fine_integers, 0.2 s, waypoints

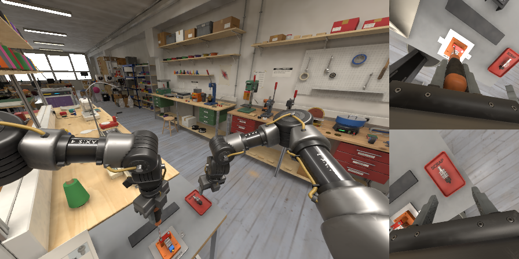R 542 -263 147, 31 0 -95, 0 -100 0, 70. L 461 -16 214, 0 0 -100, 66 -76 0, 29. Base. Camera 137 -34 673, 85 -33 -40, -36 -93 0
54175,-26325,14659,30994,-51,4878,6978,46062,-1633,21365,-29418,-10982,-36,2893,0,0,0

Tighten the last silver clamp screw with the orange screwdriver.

54218,-26381,14648,30997,-52,4880,6978,46062,-1633,21365,-25803,-17881,-28,0,0,0,0
